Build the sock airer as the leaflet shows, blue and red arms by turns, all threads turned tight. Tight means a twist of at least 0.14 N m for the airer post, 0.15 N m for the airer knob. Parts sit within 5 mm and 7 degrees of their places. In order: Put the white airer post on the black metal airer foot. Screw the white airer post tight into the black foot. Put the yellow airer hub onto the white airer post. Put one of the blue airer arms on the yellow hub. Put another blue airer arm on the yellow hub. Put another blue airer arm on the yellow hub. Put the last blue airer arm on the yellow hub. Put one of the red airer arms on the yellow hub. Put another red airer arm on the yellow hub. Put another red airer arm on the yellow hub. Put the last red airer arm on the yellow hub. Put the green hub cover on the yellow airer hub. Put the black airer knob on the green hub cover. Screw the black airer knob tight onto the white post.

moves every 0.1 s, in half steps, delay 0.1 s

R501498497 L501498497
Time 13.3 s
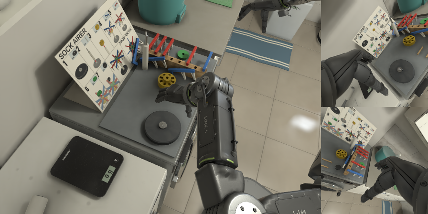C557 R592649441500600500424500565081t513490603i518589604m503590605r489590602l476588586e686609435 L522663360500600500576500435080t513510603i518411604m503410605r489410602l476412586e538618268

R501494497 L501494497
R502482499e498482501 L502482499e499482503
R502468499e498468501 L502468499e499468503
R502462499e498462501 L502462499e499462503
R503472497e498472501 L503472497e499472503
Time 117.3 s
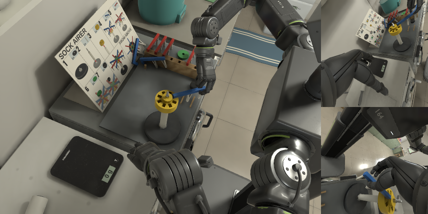C557 R546677388478597489538498408023t512522605i520557605m505557605r492534551l482532547e595630466 L504648304504600492550492414080t513510603i518411604m503410605r489410602l476412586e544633227

Rr500500503l500500501
R504494501l500500501
R508470504r500500502l500500502e509482501
R509448516500502500500r500500502e517474501
R497456554501510497500e536482507
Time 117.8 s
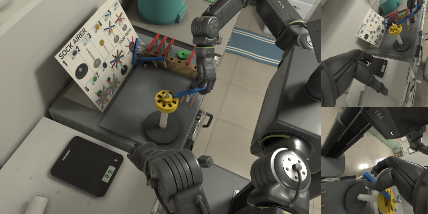C557 R546675389478597489538498408023t512521605i520557605m506558605r492534555l482532549e597628466 L504648304504600492550491414080t513510603i518411604m503410605r489410602l476412586e544633227

R479484595502520493500e545500510
R461524624503530491500e544518511
R450552636504536486500e532522508
R444570636506542485500
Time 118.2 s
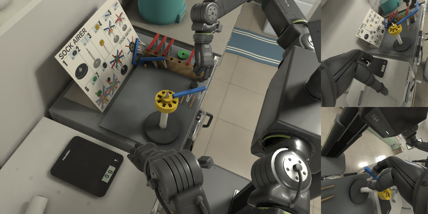C557 R542673403481598492528497404024t512521605i520557605m506558605r492534556l482532550e604629468 L504648304504600492550492414080t513510603i518411604m503410605r489410602l476412586e544633227

R439578636505546484500
R436580633505548484500
R436584631505548484500
R433584629503546484500e458526493
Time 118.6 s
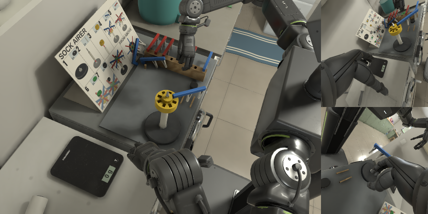C557 R531685425489599497503497400024t512521605i520557605m506558605r492534556l482532550e603634468 L504648304504600492550492414080t513510603i518411604m503410605r489410602l476412586e544633227

R430584628503546484500e445528486
R431582624502542487500e433534482
R435578616503536489500e427538476
R445568596502526493500e430538472
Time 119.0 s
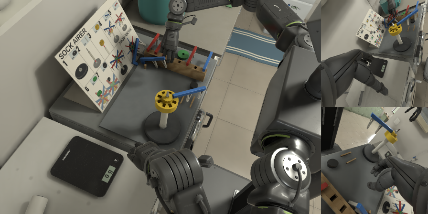C557 R520698445498600499478498402024t512521605i520557605m506558605r492534556l482532550e593639465 L504648304504600492550492414080t513510603i518411604m503410605r489410602l476412586e544634227

R457554575503518495500e432534472
R474534544501512497500
R488518521502506499500
hold
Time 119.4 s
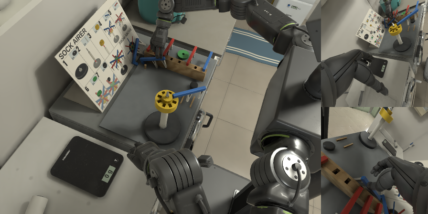C557 R512707457501600499468499405024t512521605i520557605m506558605r492534556l482532550e585643462 L504648304504600492550491414080t513510603i518411604m503410605r489410602l476412586e544633227

hold
hold
hold
R500512500
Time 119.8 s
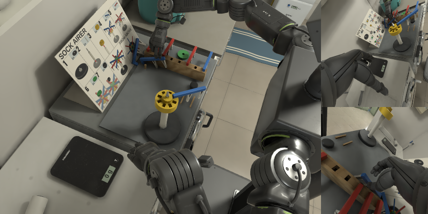C557 R512707457501600499467500405024t512521605i520557605m506558605r492534556l482532550e585644462 L504648304504600492550492414080t513510603i518411604m503410605r489410602l476412586e544633227

R501526502
R501536502
R502538499
R502528499
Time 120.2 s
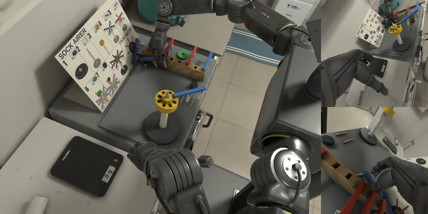C557 R512712458501600499467500405024t512521605i520557605m506558605r492534556l482532550e583646461 L504648304504600492550492414080t513510603i518411604m503410605r489410602l476412586e544633227

hold
R502504499
hold
hold
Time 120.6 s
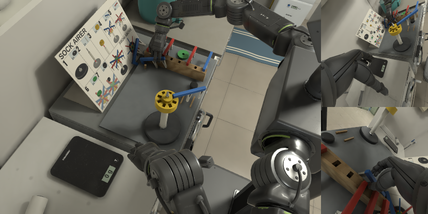C557 R512714457501600500467500405024t512521605i520557605m506558605r492534556l482532550e583647460 L504648304504600492550492414080t513510603i518411604m503410605r489410602l476412586e544633227

Rt501503500i500497500m500497500
Rt500505500i500495500m500495500
R504504499500500500500t500505500m500495500
R504504499t500506500i500495500m500494500
Rt500507500i500495500m500494500
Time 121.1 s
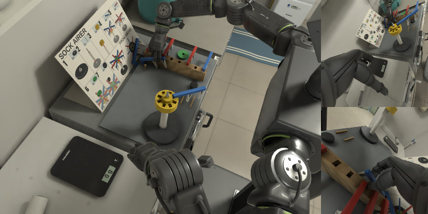C557 R512714458501600500467500406018t512522605i520553605m506553605r492534556l482532550e583647460 L504648304504600492550492414080t513510603i518411604m503410605r489410602l476412586e544633227

Ri500495500m500494500
Rt500509499i500495500m500494500
Rt501510499i500495500m500494500
Rt501506499i500494500m500499500
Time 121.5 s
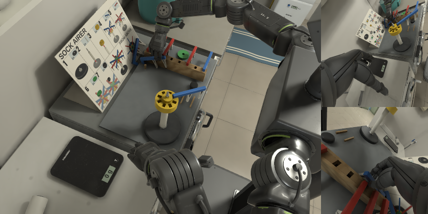C557 R512713458501600500467501406010t512524606i520547606m506546606r492534556l482532550e583647460 L504648304504600492550492414080t513510603i518411604m503410605r489410602l476412586e544633227

R502506499t501511497i500498499m499497498
Rt501516495i499496497m499495496r500500498l501501498
Rt502520493i498495496m499492495
R502502499m500493496r500500497l501500498
